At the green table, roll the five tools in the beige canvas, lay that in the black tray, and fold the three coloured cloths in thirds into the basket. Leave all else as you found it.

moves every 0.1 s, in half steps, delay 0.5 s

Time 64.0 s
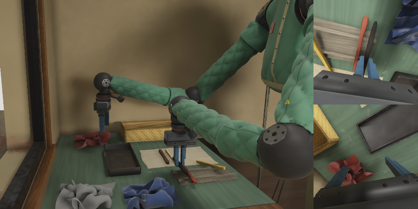C510 R440592588500600500501500400110e552561642 L523606514500600500403500476012e573550398

L486494579
L485494575
L487498573
L489500571
L487504573
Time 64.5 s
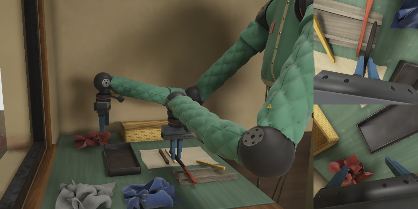C510 R440592589500600500501500400110e552561642 L520604530500600500403500476012e564555412

L487506573
L487508573500502500500
L487510563
L490512546
L495512532
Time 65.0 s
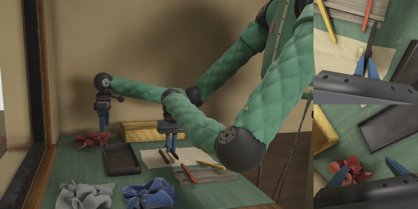C510 R440592589500600500501500400110e552561642 L516605549500600500403500476012e556560430

L499512520
L500512508
L502514504
L500514502
L500510500
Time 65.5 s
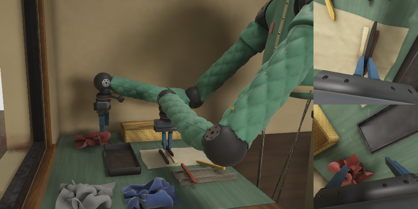C510 R440592589500600500501500400110e552561642 L513608564500600500403500477012e551562444

hold
hold
hold
hold
hold
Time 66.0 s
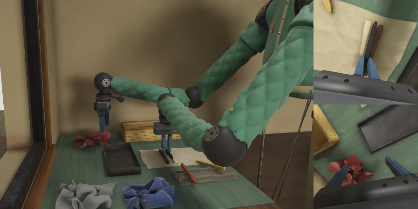C510 R440592589500600500501500400110e552561642 L512612565500600500403500477012e552563446

L502496496
hold
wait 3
L502500498
L502502498
L502504498
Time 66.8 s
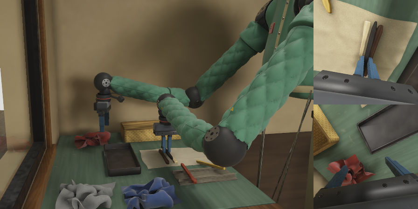C510 R440592589500600500501500400110e552561642 L512612565500600500403500477012e552563446

hold
L502502500
L502502500
L502504498
L502502498
L502502498
hold
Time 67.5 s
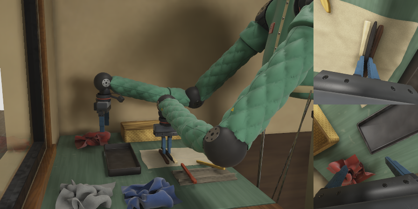C510 R440592589500600500501500400110e552561642 L512614565500600500403500477012e552564446

L502496498
hold
hold
hold
hold
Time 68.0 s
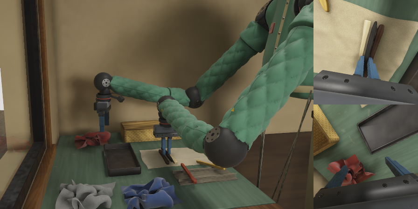C510 R440592589500600500501500400110e552561642 L512614565500600500403500477012e552564446

hold
hold
hold
L502496500500500500506
hold
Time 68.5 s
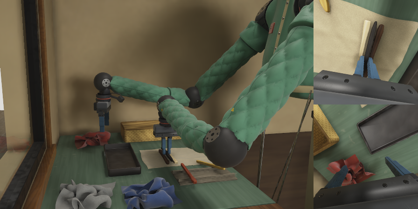C510 R440592589500600500501500400110e552561642 L512614565500600500403500477012e552564446

hold
L502496498
hold
hold
L502496498
L502488498
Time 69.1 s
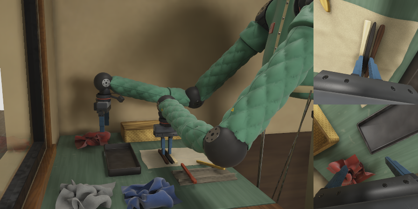C510 R440592589500600500501500400110e552561642 L512614565500600500403500477018e552564446

L500478498
L500474498
L502474500
L504482500
hold
L502498498
hold
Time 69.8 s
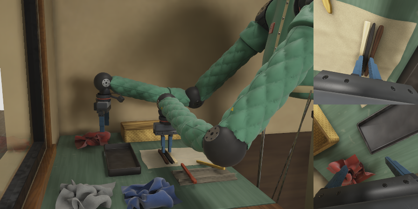C510 R440592589500600500501500400110e552561642 L512611565500600500403500477018e551563446

L502496498
L504488492
L507478486
L509478476
L511482467500500500503
L516486453
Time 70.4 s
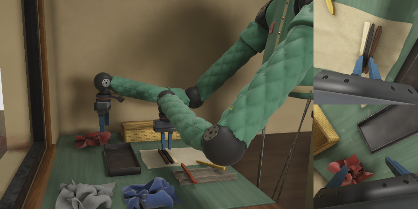C510 R440592589500600500501500400110e552561642 L512609565500600500403500477018e551563446

L521490439500502500504
L528494419
L534494404500502500504
L537494396
L539496394500502500500
